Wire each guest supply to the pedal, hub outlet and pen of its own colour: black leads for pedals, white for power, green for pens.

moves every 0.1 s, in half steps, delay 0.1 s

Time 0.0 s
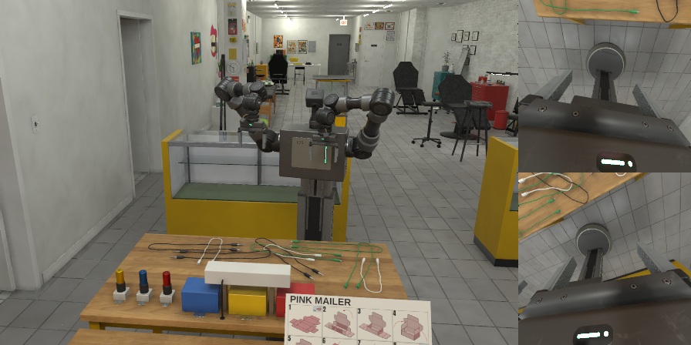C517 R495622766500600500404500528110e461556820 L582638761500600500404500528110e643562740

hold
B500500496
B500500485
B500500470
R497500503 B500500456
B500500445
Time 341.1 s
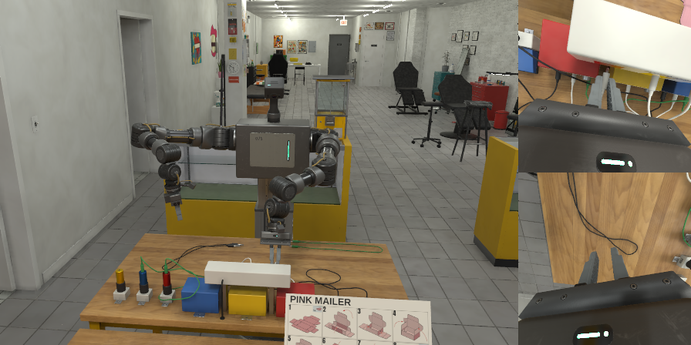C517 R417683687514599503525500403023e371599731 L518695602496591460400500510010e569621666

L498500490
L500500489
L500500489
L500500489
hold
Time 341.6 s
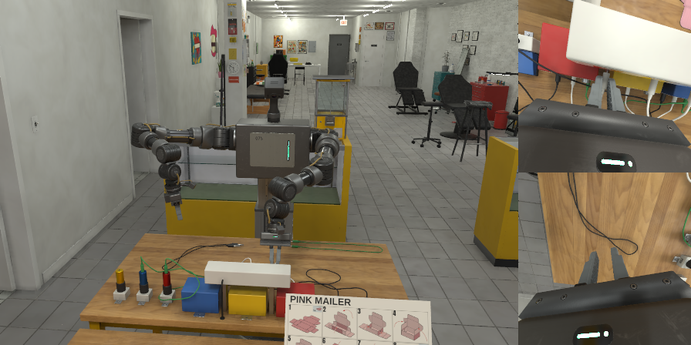C517 R417683688514599503525500403023e371599731 L518695601496592460400500510010e566621666

hold
L499500487
L499500483
L497500479
L498500477
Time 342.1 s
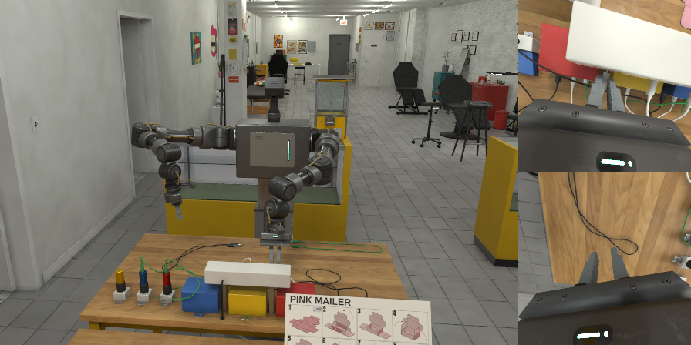C517 R417682688514599503525499403023e371599731 L518695600496592461400500510010e564621667

L498500477
hold
hold
hold
L498500481
L497500479
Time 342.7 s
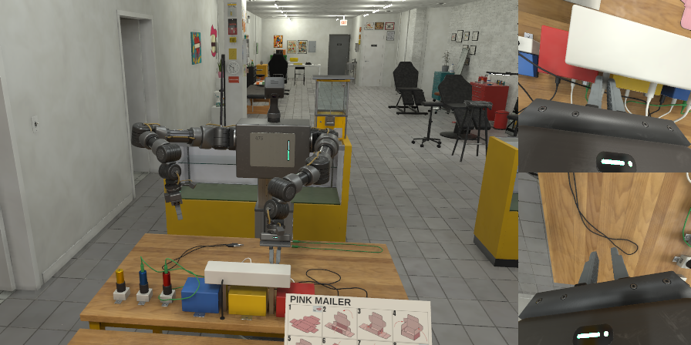C517 R417682688514599503525499403023e371599731 L518695599497592461400500510010e563621667

hold
hold
L499500487
L500500496
L500500500
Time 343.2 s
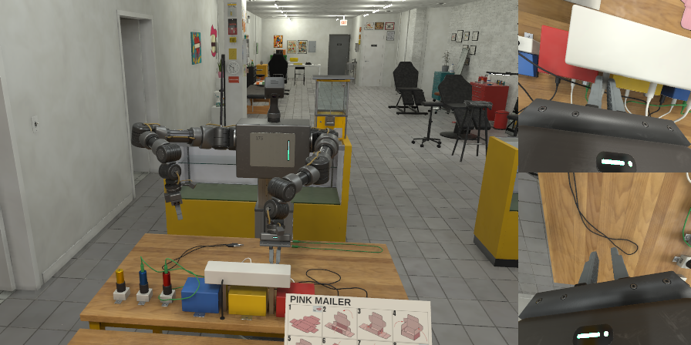C517 R417682688514599503525500403023e371599731 L518695599497592461400501510010e562621667

L500498504
hold
L500498504
hold
hold
L500498504500500500513
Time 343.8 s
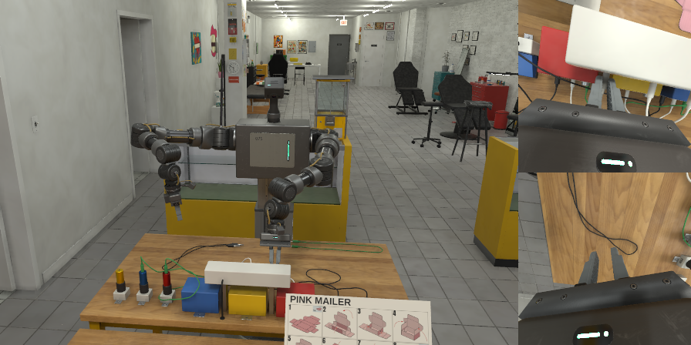C517 R417683687514599503525500403023e371599731 L518695599496591459400500510010e566621666

hold
hold
hold
hold
hold
hold
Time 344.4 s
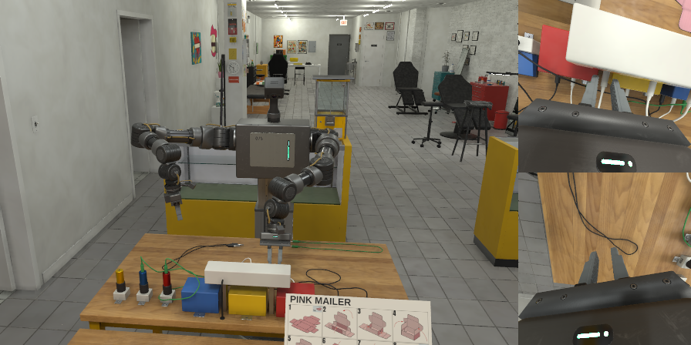C517 R417683687514599503525500403023e371599731 L518695600496591459400500510023e566621666

hold
hold
R508504499 L500494504
R516508497500502500500 L502488510
R531516495501504497500 L504476518e522480495
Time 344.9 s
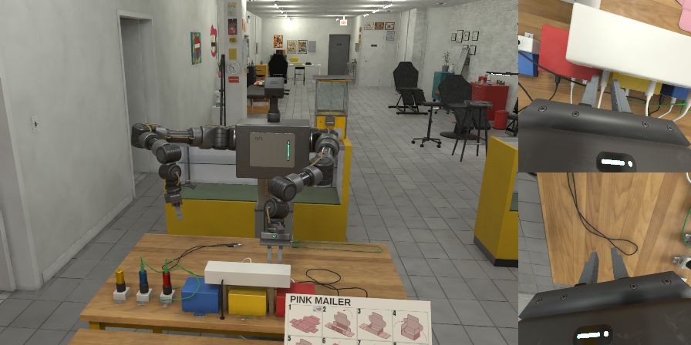C517 R418683687514599503525500403023e371599731 L518694600496591459400500510023e567621666

R542524492501506497500 L508468527500502500500
R555532490500508496500 L517462538502508499500
R567538492500510496500 L527462545504516500500
R577544496500512496500 L542464545504526500500e584466492
R584546501500512496500e532528448 L552468547504532500500e596454494
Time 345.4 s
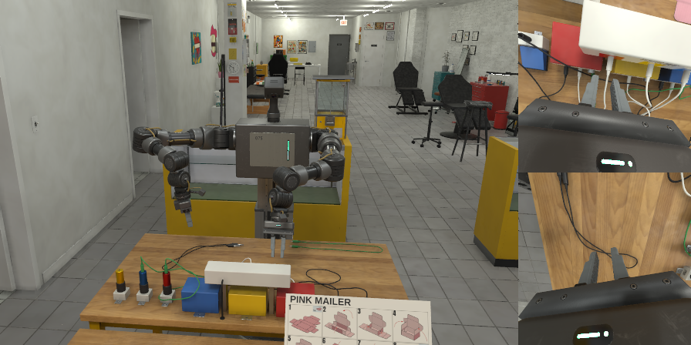C517 R432692685518598503517500402023e377604720 L523685609492592461402500520023e581615664

R584546517500512496500e530528454 L562474549505538498500e599454501
R579542530499512494500e528528461 L565474552507540497500e596464509
R575542545501512493500 L568476553507542497500e594476513
R571538556502510495500 L565474552507542497500e592478518
R571536564500510496500 L565474552507542497500e590466523
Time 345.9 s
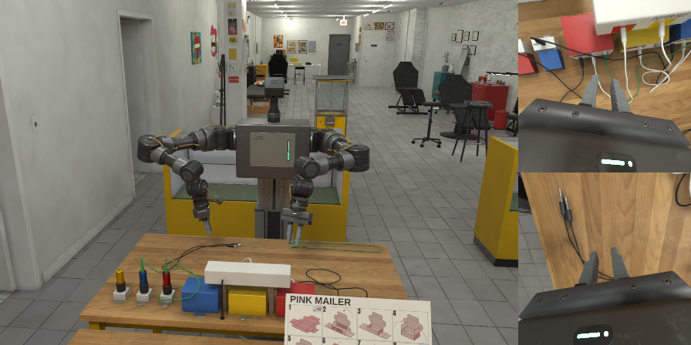C517 R450702691522598502508500400023e382610711 L537679621484593468412501548023e601607665

R568534568500508496500 L566474549507542497500e582460526
R564532568500508496500 L567474551507542497500e579466530
R555530563500508496500 L567476551506542495500
R545524552 L567476551505542496500
R539520542501504497500 L566480549505542496500
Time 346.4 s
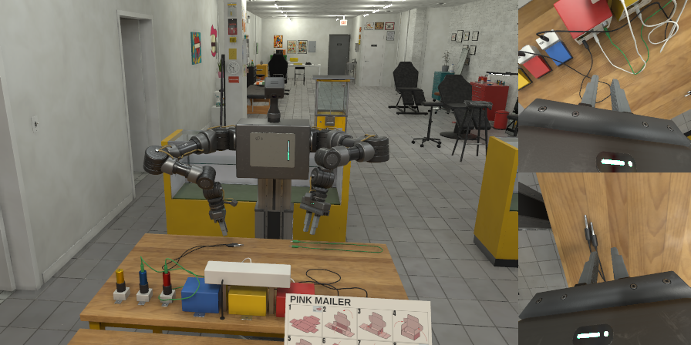C517 R467711708525597500500500400023e393622701 L555672634477595481437501578023e625599673

R528514529499504498500 L568490548505542496500
R517508519 L567498546504542494500e558484535
R507504510 L567506546504540494500e551478536
L565512547504540494500e550482537
L567518546504540494500
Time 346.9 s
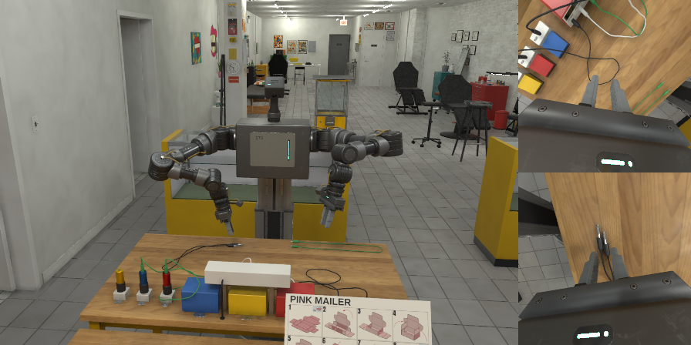C517 R471713713526597499499500400023e397626699 L571672645476597491465500594023e637596681

L569518546502542495500
L568518544501542493500
R502500499 L568520544501540493500
L568520544501540493500
L568518544499540494500e540502539
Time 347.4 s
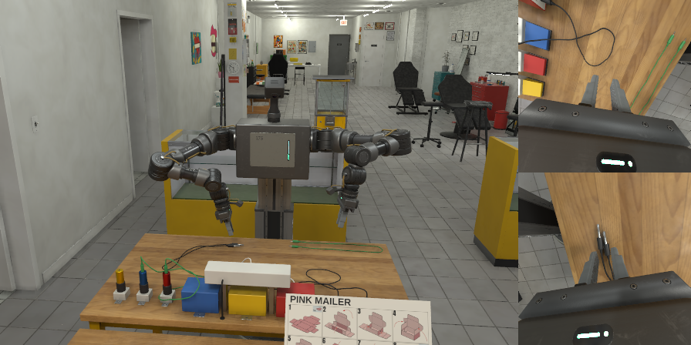C517 R471713713526597499499500400023e397626698 L589677657480598501504500600023e651597692

L569518546499542494500e536490541
L568518544499540494500e533492540
L562516540499536494500e533498538
L552514532498532496500e526504532
L539510524498524496500
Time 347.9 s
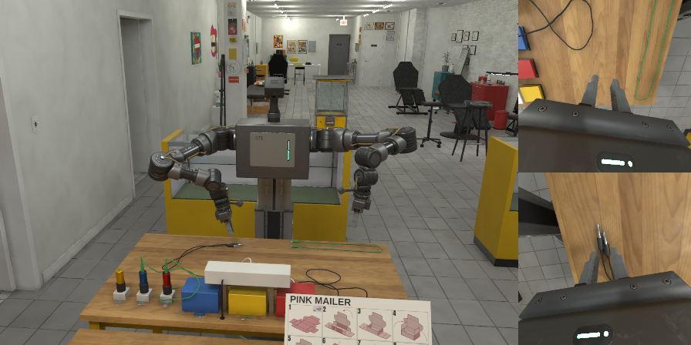C517 R471713713526597499499500400023e397627698 L605681667486599505536500593023e660597701

L524508515499516498500
L512504508
L503502503
hold
hold
hold
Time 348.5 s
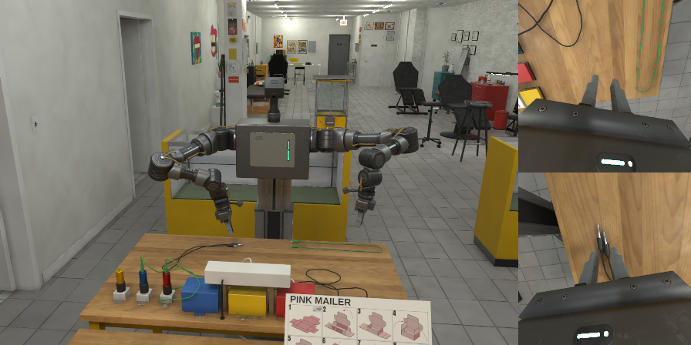C517 R471713713526597499499500400023e397626698 L609682669487599506543500590023e662598704

R495504498501502502500
R488512499502502504500
R479522497501502506500
R469530494500502509500
R462538493500504511500
R462542493501504513500
